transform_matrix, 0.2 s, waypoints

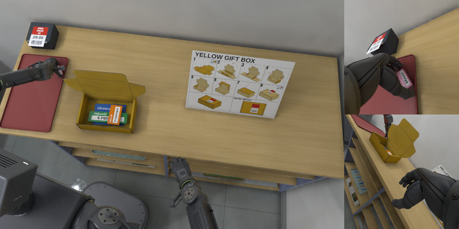R 342 -310 137, 15 15 -98, 69 69 21, 44, tips 12 11 104, 17 67 106, 3 68 106, -11 68 102, -24 69 91. L 592 422 23, 12 -9 -99, -70 -71 -2, 68, tips 13 1 104, 18 -79 105, 4 -79 105, -10 -80 102, -23 -80 90. Base. Camera 148 -372 1303, 33 14 -93, 40 -92 0
right matrix: -0.710 0.688 0.146 0.342 0.704 0.694 0.150 -0.310 0.001 0.209 -0.978 0.137; gripper: 0.044; thumb: 0.012 0.011 0.104; index: 0.017 0.067 0.106; middle: 0.003 0.068 0.106; ring: -0.011 0.068 0.102; little: -0.024 0.069 0.091
left matrix: 0.704 -0.700 0.116 0.592 -0.695 -0.714 -0.085 0.422 0.142 -0.020 -0.990 0.023; gripper: 0.068; thumb: 0.013 0.001 0.104; index: 0.018 -0.079 0.105; middle: 0.004 -0.079 0.105; ring: -0.010 -0.080 0.102; little: -0.023 -0.080 0.090
base: 0.000 0.000 0.000

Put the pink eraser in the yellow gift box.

right matrix: -0.710 0.689 0.145 0.343 0.704 0.695 0.149 -0.309 0.002 0.207 -0.978 0.137; index: 0.017 0.068 0.106
left matrix: 0.705 -0.698 0.126 0.594 -0.696 -0.715 -0.068 0.427 0.138 -0.040 -0.990 0.020; gripper: 0.065; thumb: 0.011 -0.002 0.104; middle: 0.003 -0.079 0.105; ring: -0.010 -0.079 0.102; little: -0.023 -0.081 0.090
